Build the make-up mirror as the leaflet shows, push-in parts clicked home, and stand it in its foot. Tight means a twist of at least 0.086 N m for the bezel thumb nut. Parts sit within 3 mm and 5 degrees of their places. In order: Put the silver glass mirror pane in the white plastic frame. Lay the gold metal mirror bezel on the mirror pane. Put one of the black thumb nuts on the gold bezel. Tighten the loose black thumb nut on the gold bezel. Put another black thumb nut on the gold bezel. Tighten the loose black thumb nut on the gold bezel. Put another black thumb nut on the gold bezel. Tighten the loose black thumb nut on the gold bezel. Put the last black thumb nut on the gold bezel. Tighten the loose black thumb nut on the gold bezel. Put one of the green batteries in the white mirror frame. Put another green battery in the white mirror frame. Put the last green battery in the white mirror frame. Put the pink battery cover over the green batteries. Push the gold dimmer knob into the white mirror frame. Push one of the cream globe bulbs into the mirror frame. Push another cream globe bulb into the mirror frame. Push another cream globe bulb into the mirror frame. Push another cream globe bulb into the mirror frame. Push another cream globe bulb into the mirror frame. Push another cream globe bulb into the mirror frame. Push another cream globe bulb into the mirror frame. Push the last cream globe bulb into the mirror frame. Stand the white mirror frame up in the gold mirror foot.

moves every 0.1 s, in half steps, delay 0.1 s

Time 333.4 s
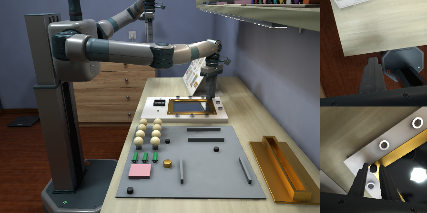C521 R563616591499600500436499423027e499547535 L483552692500600500496500400000e446511764

R499496498502350499500
R498498497502350499500
R498498497500352500500e500492503
R496498498500384500500
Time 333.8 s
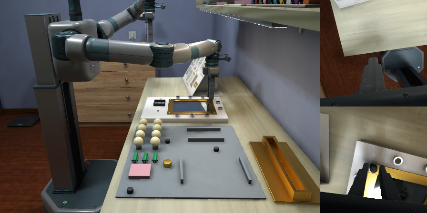C521 R563616591500600500515500401027e499546535 L483552692500600500496500400000e446511764

R497498500500430500484
hold
hold
hold
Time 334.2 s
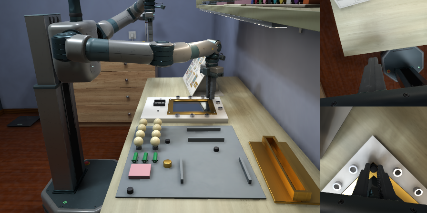C521 R563616591500600500553500415018e499545534 L483552692500600500496500400000e446512764

hold
R497498500502534499504
R499498498502580499500
R499498498500620500500
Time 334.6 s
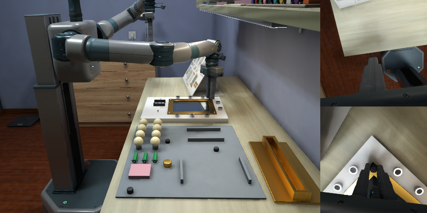C521 R563616591500600500546500411018e499545534 L483552692500600500496500400000e446512764

R499498498500640500500
R499498498500646500500e499502506
R499498498500650500500
R499498498500650500500
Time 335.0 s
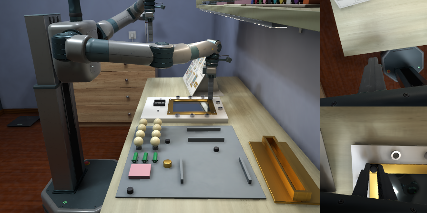C521 R563616591500600500471500404018e499546534 L483552692500600500496500400000e446512764

R499498498500650500500
R498498497500650500500
R498498497500650500500e502502506
R498498497500650500500
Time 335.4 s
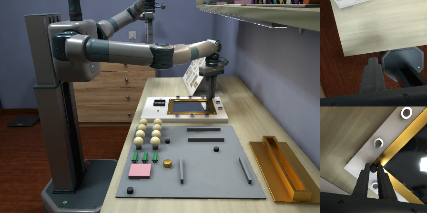C521 R563616592500600501409500459018e499547534 L483552692500600500496500400000e446512764

R498498497498650501500
R498498497498650501500
R496496498498650501500
R496496498500650500500e500506507
